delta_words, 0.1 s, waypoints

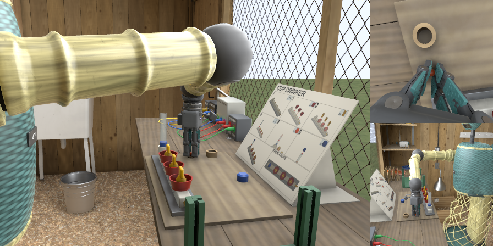R 28 341 1101, 0 100 -1, -25 -1 -97, 11. Base. Camera 374, 0 21 98, 100 -1 0

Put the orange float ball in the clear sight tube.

R up 20 tipaway 0 close 3 B500500500
